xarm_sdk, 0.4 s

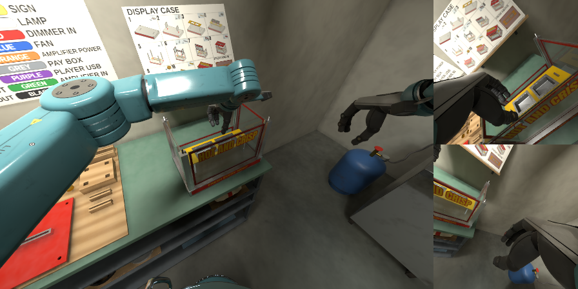R 439 -360 371, 0 0 -100, 100 0 0, 36, tips 15 21 124, 21 72 125, 4 72 126. L 543 -9 315, 1 2 -100, -86 -51 -2, 35, tips 15 -22 125, 21 -72 125, 4 -72 125. Base. Head 0 45. Camera 120 0 645, 71 0 -70, 0 -100 0
right.set_servo_cartesian([439.2, -360.4, 370.5, 180.0, -0.2, 90.1])
right.set_gripper_position(318)
right.move_thumb(14.8, 21.1, 124.4)
right.move_index(21.1, 71.9, 125.4)
right.move_middle(4.3, 72.2, 125.7)
left.set_servo_cartesian([543.2, -9.0, 314.9, -178.8, 0.8, -59.5])
left.set_gripper_position(313)
left.move_thumb(14.8, -21.8, 125.0)
left.move_index(21.4, -72.2, 125.4)
left.move_middle(4.2, -72.2, 125.4)
base.move(0.0, 0.0, 0.0)
head.move(0.1, 44.7)

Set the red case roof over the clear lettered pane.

right.set_servo_cartesian([439.0, -360.5, 370.6, 180.0, -0.1, 90.1])
right.move_thumb(14.9, 20.9, 124.4)
right.move_index(21.1, 71.2, 125.5)
right.move_middle(4.3, 72.3, 125.6)
left.set_servo_cartesian([521.6, 89.8, 311.5, -179.4, 1.0, -61.9])
left.set_gripper_position(358)
left.move_thumb(14.6, -18.8, 124.9)
left.move_index(21.4, -74.7, 125.3)
left.move_middle(4.2, -74.7, 125.4)
head.move(0.2, 44.6)
